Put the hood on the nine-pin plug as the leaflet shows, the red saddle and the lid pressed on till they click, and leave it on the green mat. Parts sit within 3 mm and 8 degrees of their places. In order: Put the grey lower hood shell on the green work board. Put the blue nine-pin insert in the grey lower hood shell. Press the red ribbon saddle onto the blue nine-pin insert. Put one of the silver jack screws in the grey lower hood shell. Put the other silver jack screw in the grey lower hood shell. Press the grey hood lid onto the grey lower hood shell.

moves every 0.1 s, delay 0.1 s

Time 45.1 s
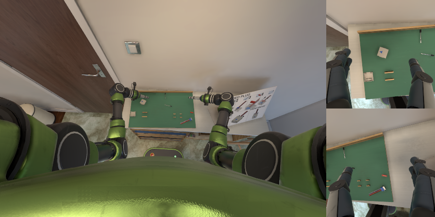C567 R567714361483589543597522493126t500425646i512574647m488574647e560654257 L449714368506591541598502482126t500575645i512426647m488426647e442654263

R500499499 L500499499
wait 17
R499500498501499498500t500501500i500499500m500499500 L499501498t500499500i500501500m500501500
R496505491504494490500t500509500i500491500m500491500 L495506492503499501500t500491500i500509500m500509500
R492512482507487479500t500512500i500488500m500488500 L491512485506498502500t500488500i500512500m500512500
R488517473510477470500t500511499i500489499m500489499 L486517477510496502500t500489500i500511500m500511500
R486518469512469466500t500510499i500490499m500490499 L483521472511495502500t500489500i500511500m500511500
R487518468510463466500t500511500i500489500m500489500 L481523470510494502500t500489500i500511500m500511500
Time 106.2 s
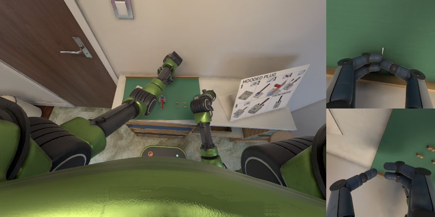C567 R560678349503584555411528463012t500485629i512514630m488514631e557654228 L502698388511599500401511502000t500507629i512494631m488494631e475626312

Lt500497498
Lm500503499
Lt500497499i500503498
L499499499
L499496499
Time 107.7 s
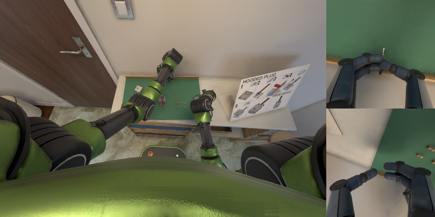C567 R560678349503584555411528463012t500485629i512514630m488514631e557654228 L502690387513599509401513498000t500506628i512495630m488496631e473631307

L498494496509492496500
L498494495509492495500
L498494495510491495500
L498494495510491494500
L498494495509490494500
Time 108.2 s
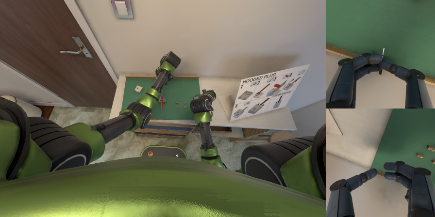C567 R560678349503584555411528463012t500485629i512514630m488514631e557654228 L502687386517595524403521488000t500506628i512495630m488496631e469637299

L498494494509490493500
L498494494508489493500
L498495493508489493500
L498495493508489492500
L498495492508488491500
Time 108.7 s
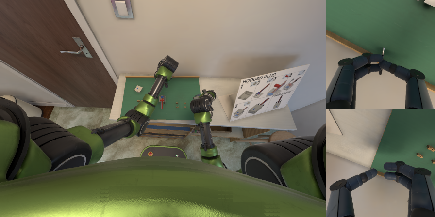C567 R560678349503584555411528463012t500485629i512514630m488514631e557654228 L502685384522589539409533476000t500506628i512495630m488496631e466643292

L497495492507487490500
L497496491507486489500
L496496491506485487500
L496496489506484486500
L496495488505482484500
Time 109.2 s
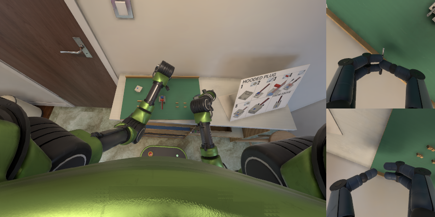C567 R560678349503584555411528463012t500485629i512514630m488514631e557654228 L501683382526581553422550463000t500506628i512495630m488496631e461647284

L496495487503479481500
L495496485501476477500
L494496484498474475500
L494497483495473474500
L495497483491473474500
